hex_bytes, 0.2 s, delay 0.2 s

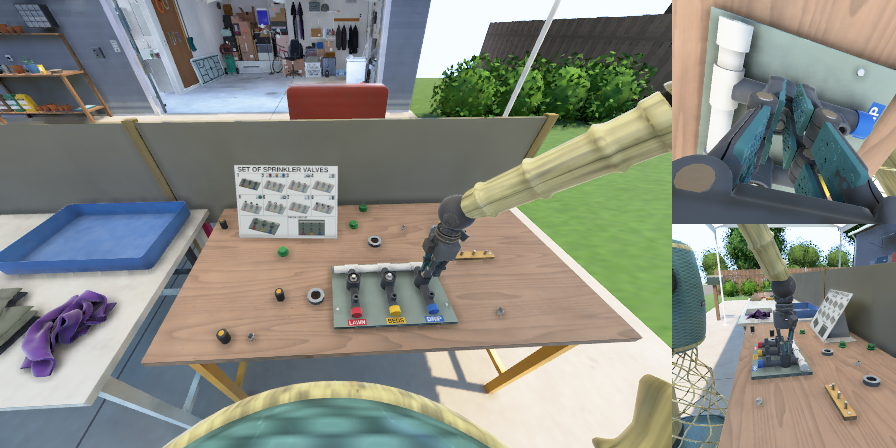R 301 574 442, 0 100 0, 6 0 -100, 10. Base. Head 0 41. Camera 665, 0 65 76, 100 0 0

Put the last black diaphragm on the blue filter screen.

800800800800800800ED4800800800800800
